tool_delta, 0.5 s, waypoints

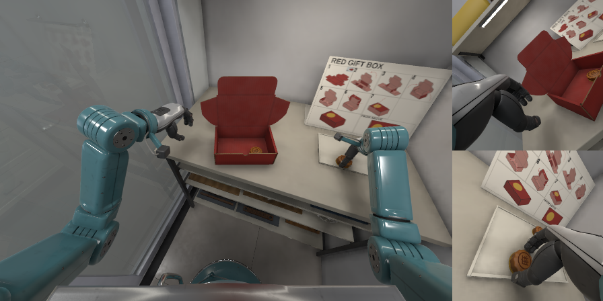R 469 476 350, 0 100 0, 73 0 69, 57, tips 15 10 125, 21 82 125, 4 83 126. L -130 326 354, 14 93 35, -35 38 -86, 36, tips 15 -22 124, 21 -72 125, 4 -73 125. Base. Head 0 50. Camera 1305, 0 77 64, 100 0 0

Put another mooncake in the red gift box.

R500500506500500500476t500505500i500491500m500489500 L500500500t500500500i500500500m500500500
